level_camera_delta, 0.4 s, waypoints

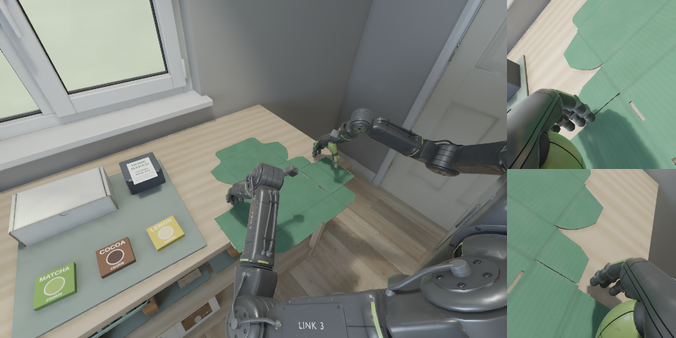R 297 603 712, 5 99 -14, -55 15 82, 94, tips 15 -7 124, 21 98 125, 5 106 125, -12 101 122, -28 100 105. L -7 603 468, -2 99 -12, 55 -9 -83, 73, tips 15 -3 124, 21 -89 126, 4 -92 125, -12 -93 122, -28 -94 107. Base. Camera 1425, 1 68 73, 100 -2 0

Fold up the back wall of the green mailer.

R491485520477511521490t500505500i500498500m499491500r500495500l500496502 L586506527512517495477t501479499i500511500m500508500r500507500l501506502 B500500500
